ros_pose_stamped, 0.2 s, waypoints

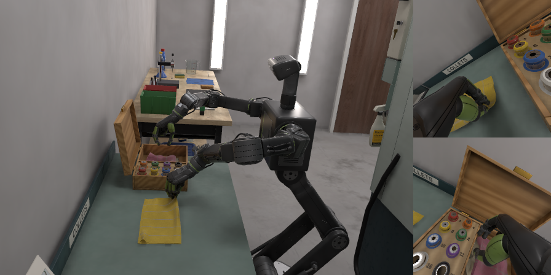R 553 -58 162, 1 21 -98, 100 -4 0, 29, tips 15 25 124, 24 69 125, 6 68 125, -10 40 66, -21 39 59. L 501 203 42, 12 -1 -99, -97 -23 -11, 0, tips 13 -38 125, 24 -48 125, 6 -49 126, -10 -40 61, -21 -40 55. Base. Camera 496 1540 792, -8 -93 -35, -100 6 7
right_pose: {position: {x: 0.5532, y: -0.0584, z: 0.1623}, orientation: {x: -0.717, y: -0.689, z: -0.075, w: 0.073}}
right_gripper: {position: 0.0285}
right_thumb: {thumb_x: 0.0151, thumb_y: 0.0249, thumb_z: 0.1243}
right_index: {index_x: 0.0235, index_y: 0.0685, index_z: 0.1254}
right_middle: {middle_x: 0.0063, middle_y: 0.0683, middle_z: 0.1253}
right_ring: {ring_x: -0.0103, ring_y: 0.0403, ring_z: 0.0661}
right_little: {little_x: -0.0214, little_y: 0.0388, little_z: 0.0592}
left_pose: {position: {x: 0.5005, y: 0.2025, z: 0.0416}, orientation: {x: -0.782, y: 0.620, z: -0.050, w: 0.033}}
left_gripper: {position: 0.0000}
left_thumb: {thumb_x: 0.0126, thumb_y: -0.0378, thumb_z: 0.1247}
left_index: {index_x: 0.0240, index_y: -0.0476, index_z: 0.1249}
left_middle: {middle_x: 0.0057, middle_y: -0.0494, middle_z: 0.1256}
left_ring: {ring_x: -0.0100, ring_y: -0.0399, ring_z: 0.0611}
left_little: {little_x: -0.0208, little_y: -0.0398, little_z: 0.0548}
base: {forward: 0.0000, left: 0.0000, turn_left: 0.000}

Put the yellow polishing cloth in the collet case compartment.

right_pose: {position: {x: 0.5535, y: -0.0586, z: 0.1621}, orientation: {x: -0.717, y: -0.689, z: -0.075, w: 0.073}}
right_thumb: {thumb_x: 0.0151, thumb_y: 0.0242, thumb_z: 0.1243}
right_index: {index_x: 0.0236, index_y: 0.0691, index_z: 0.1252}
right_middle: {middle_x: 0.0062, middle_y: 0.0690, middle_z: 0.1254}
right_ring: {ring_x: -0.0103, ring_y: 0.0403, ring_z: 0.0658}
right_little: {little_x: -0.0211, little_y: 0.0388, little_z: 0.0592}
left_pose: {position: {x: 0.5009, y: 0.2021, z: 0.0412}, orientation: {x: -0.782, y: 0.620, z: -0.048, w: 0.034}}
left_thumb: {thumb_x: 0.0193, thumb_y: -0.0728, thumb_z: 0.1073}
left_index: {index_x: 0.0175, index_y: -0.0314, index_z: 0.1167}
left_middle: {middle_x: 0.0046, middle_y: -0.0328, middle_z: 0.1157}
left_ring: {ring_x: -0.0101, ring_y: -0.0399, ring_z: 0.0589}
left_little: {little_x: -0.0208, little_y: -0.0398, little_z: 0.0528}
base: {forward: 0.0000, left: 0.0001, turn_left: 0.000}
